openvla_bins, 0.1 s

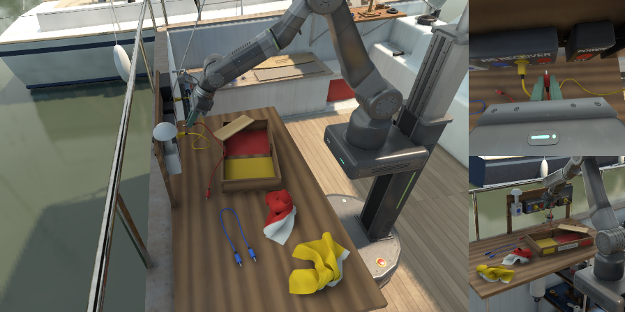R -163 -121 1041, -46 73 51, -19 -64 74, 12. Base. Camera 765, -5 -75 -66

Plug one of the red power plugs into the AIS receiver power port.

127 128 127 128 128 128 0 128 128 128
